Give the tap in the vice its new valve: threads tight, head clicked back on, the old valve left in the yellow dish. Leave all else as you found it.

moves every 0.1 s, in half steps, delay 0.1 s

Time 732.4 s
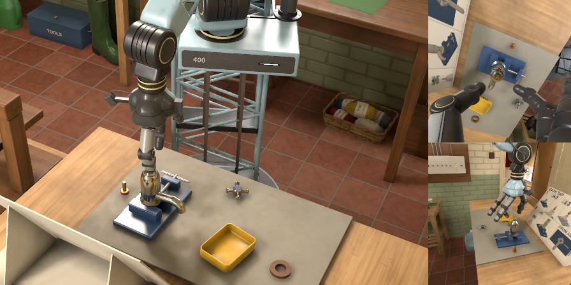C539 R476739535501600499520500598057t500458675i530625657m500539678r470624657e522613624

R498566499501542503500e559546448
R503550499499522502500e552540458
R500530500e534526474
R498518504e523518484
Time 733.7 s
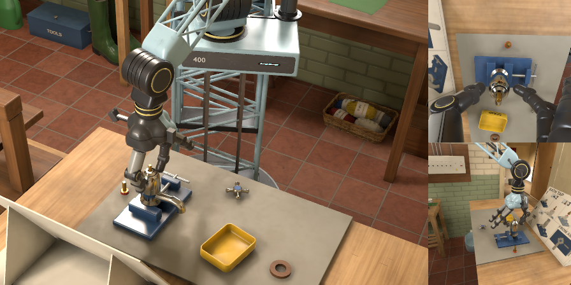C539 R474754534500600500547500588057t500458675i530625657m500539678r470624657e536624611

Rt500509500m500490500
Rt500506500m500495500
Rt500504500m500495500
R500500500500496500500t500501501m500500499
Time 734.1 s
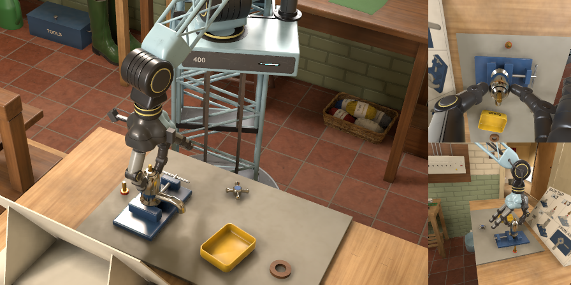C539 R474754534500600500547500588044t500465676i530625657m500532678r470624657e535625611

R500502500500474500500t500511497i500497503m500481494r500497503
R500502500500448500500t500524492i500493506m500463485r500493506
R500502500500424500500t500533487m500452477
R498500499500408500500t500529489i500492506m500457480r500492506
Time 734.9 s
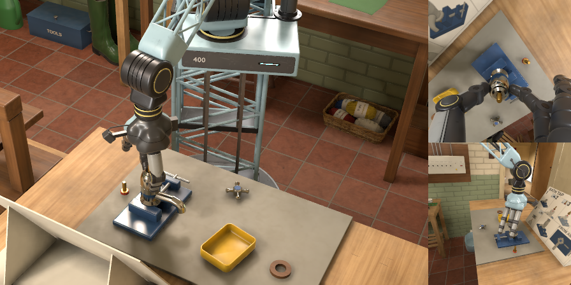C539 R474755534500600501449500586038t500468675i530610668m500529677r470610668e523619615

R500500500500398500500t500522493i500492505r500492505
R500500500498398499500i500492505m500466487r500492505
R501500498498398499500i500493504m500467487r500493504
R501500498500400500500t500521493i500496502r500496502
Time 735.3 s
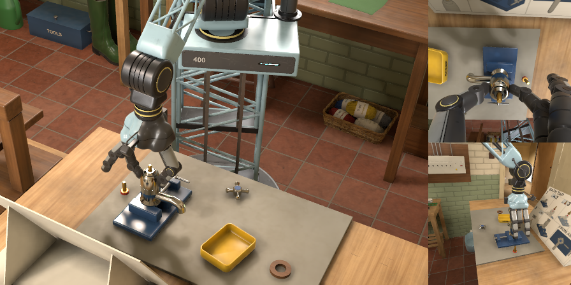C539 R474755534500600500408500540038t500468675i530602673m500529677r470602673e517617617

R501500498500400500500m500467488
R500500500500400500500i500498500r500498500
R500500500500398500500
R500500500500398500500i500497501m500468488r500497501
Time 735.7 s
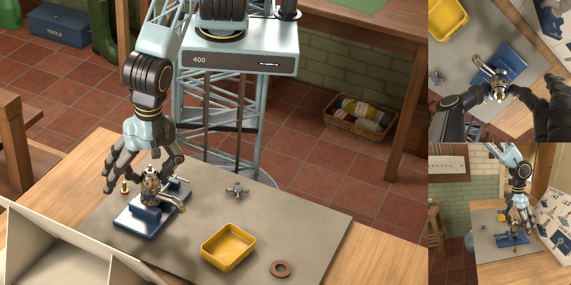C539 R474754534499600500404499471038t500468675i530598675m500529677r470598675e509616619

R500500500501398498500
R500500500501400498500
R500500500500400500500t500520494i500498501m500469489r500498501
R502500501500398500500
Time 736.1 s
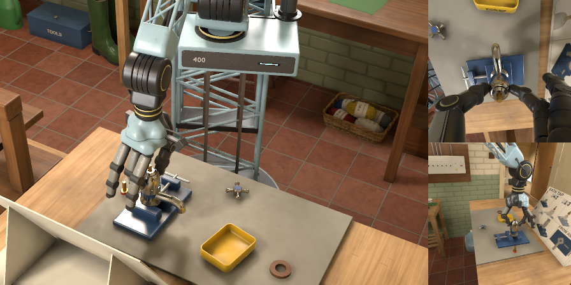C539 R474754534500600500446500416038t500468675i530596676m500529677r470596676e502615621

R502500501501398498500
R500500500501400498500
R502500501500400500500
R502500501500398500500
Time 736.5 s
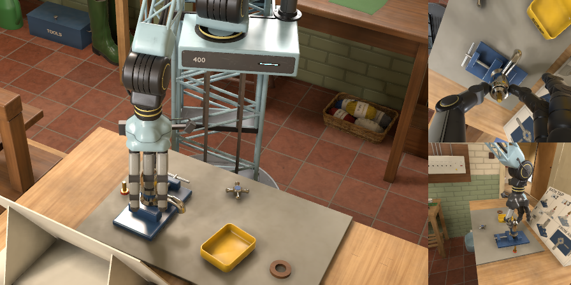C539 R474754534500600500523500403038t500468675i530595676m500529677r470595676e493615624

R500500500500398500500t500519494m500470489
R500500500500398500500
R502500501500400500500m500471490
R500500500502400501500
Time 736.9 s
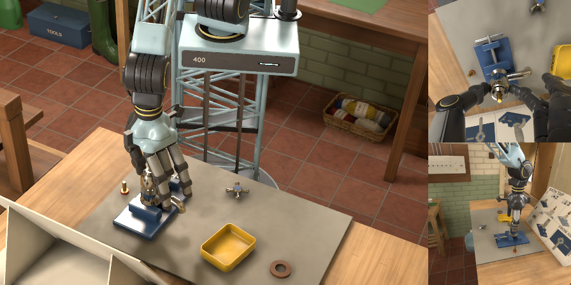C539 R474754534500600499576500435038t500468675i530595676m500529677r470595676e488615625

R500500500502400501500
R500500500500398500500
R499500502500398500500
R499500502500398500500
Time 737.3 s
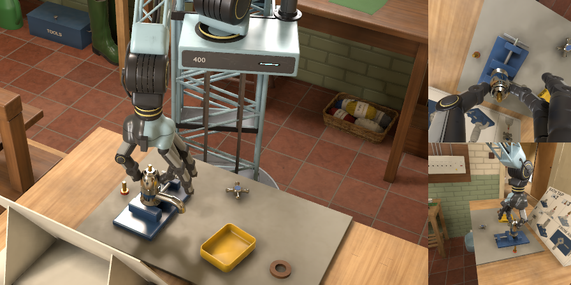C539 R474754534500600500600500500038t500468675i530595676m500529677r470595676e481616627

R500500500500400500500
R500500500500400500500
R500500500500398500500
R500500500500398500500
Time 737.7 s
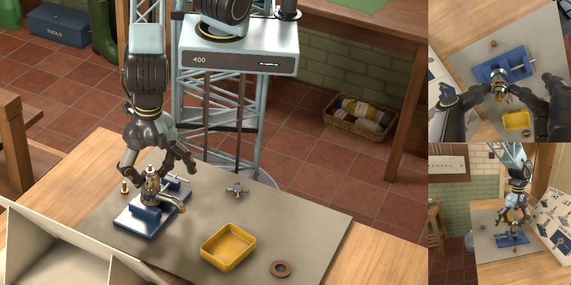C539 R474754534500600500576500565038t500468675i530595676m500529677r470595676e472618629

R500500500500406500500
R500500500500420500500t500518494m500472490
R500500500499446502500
R500500500498474499500
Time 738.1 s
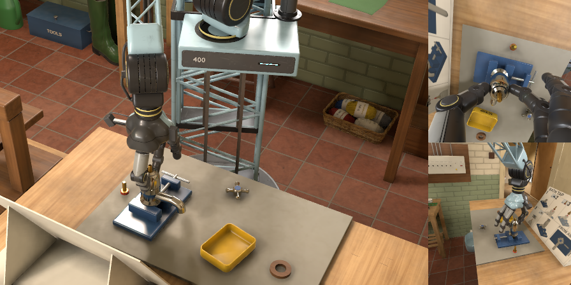C539 R474754534500600501524499597038t500468675i530595676m500529677r470595676e465621630

hold
hold
hold
R500500500499502502500t500510497m500485496
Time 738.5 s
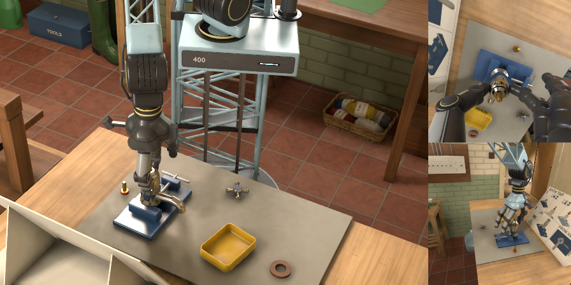C539 R474754534501600500518500598038t500468675i530595676m500529677r470595676e463621630

Rt500501500m500499500
R500500500500502500500t500499500m500501500
R500500500500502500500
Rt500499500
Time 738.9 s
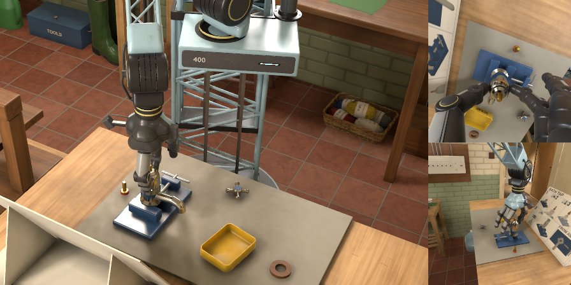C539 R474754534500600500519500598042t500466675i530595676m500532678r470595676e463621630

R500500500500504500500t500499500m500500499
R500500500500524500500t500495500i500502499m500504500r500502499
R500502500500548500500t500491500i500515492m500509500r500515492
R503500499500574500500i500520489m500509500r500520489
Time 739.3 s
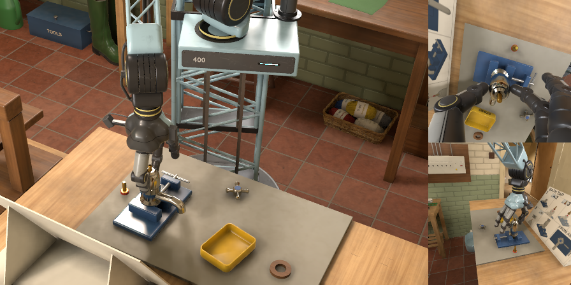C539 R474754534500600500529500596047t500464676i530596676m500533678r470595676e464621630

R500498500500592500500t500496500i500522486m500505500r500522486
R500498500500600500500i500516489r500516489
R502500501500602500500i500510492r500510492
R500500500500602500500i500506495r500506495
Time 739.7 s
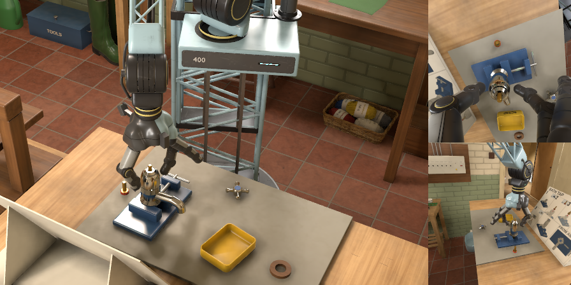C539 R474754534500600500580500560059t500458675i530620661m500540678r470620661e471618629

R498498499500602500500i500503497r500503497
R500498500500600500500i500502498r500502498
R502500501500600500500
R502500501500600500500
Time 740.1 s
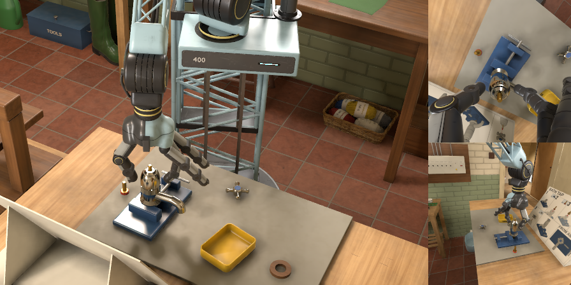C539 R474754534500600500600500493059t500458675i530624657m500540678r470624657e479616627

R500500500500602500500
R498500499502602501500
R500500500502602501500
R500500500500600500500
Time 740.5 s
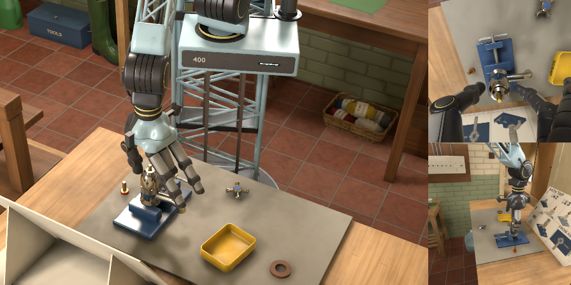C539 R474754534500600500570500429059t500458675i530624657m500540678r470624657e487615625

R500500500500600500500
R500498500500600500500
R503498499500602500500
R502498501500602500500
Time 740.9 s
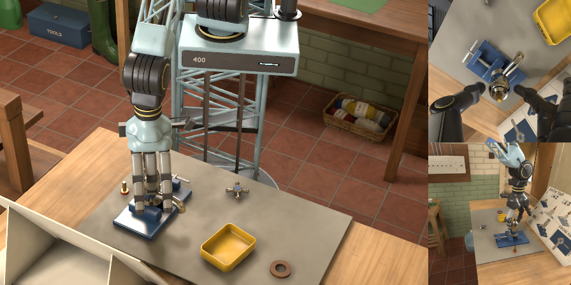C539 R474754534500600500507500400059t500458675i530624657m500540678r470624657e494615624

R500500500500600500500
R500500500500600500500
R500500500500600500500
R500500500500602500500
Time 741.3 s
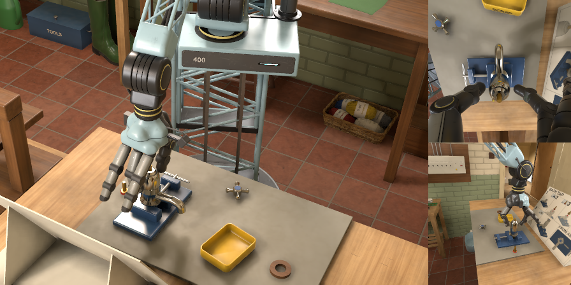C539 R474754534500600500433500426059t500458675i530624657m500540678r470624657e503615621

R500500500500602500500
R500500500500600500500
R500500500500600500500
R500500500500600500500
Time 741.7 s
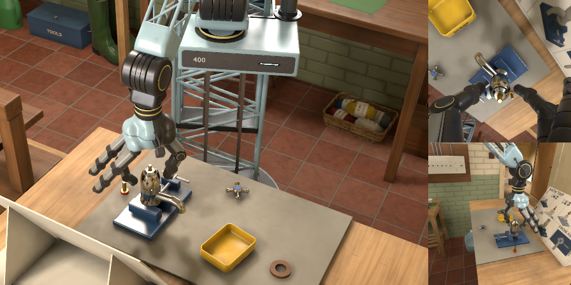C539 R474754534500600500402500478059t500458675i530624657m500540678r470624657e508615620

R500500500500602500500
R502498501500602500500
R500500500502602501500
R500500500502600501500
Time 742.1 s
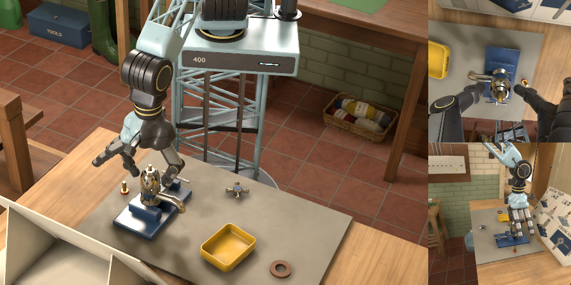C539 R474754534500600500417500556059t500458675i530624657m500540678r470624657e518617617

R500500500500600500500
R500498500500600500500
R500500500500602500500
R501502498500602500500
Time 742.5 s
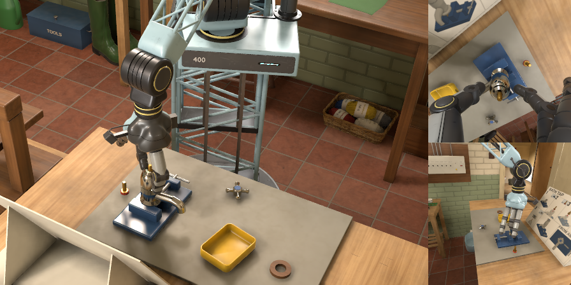C539 R474754534500600500465500594059t500458675i530624657m500540678r470624657e524619615

R500500500500600500500
R499498502500592500500
R500500500500580500500
R500500500500556500500
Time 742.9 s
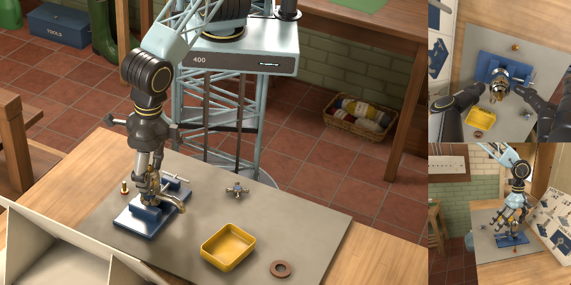C539 R474754534500600500531500595059t500458675i530624657m500540678r470624657e532623612

hold
hold
hold
R500500500500500500500
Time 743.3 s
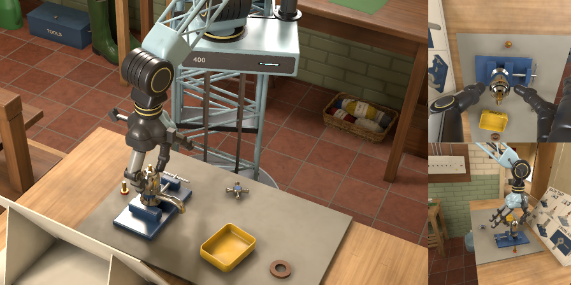C539 R474754534500600500547500588059t500458675i530624657m500540678r470624657e536625611

Rt500501500m500499500
R497502501500498500500t500505500m500495500
Rt500508500m500492500
Rt500510500m500490500
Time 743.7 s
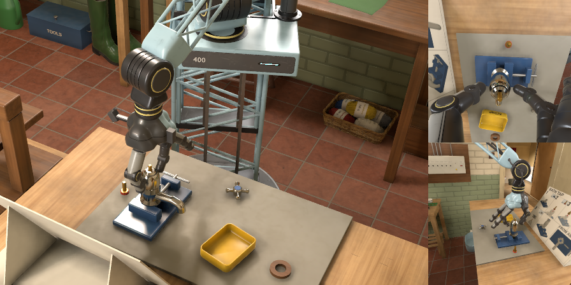C539 R474754534500600500547500588052t500461676i530624657m500536678r470624657e535625611

Rt500508499i500498502m500489498r500498502
Rt500500501i500501500m500500501r500501500
Rt500504499i500500501m500493498r500500501
Rt500517495i500496503m500474491r500496503
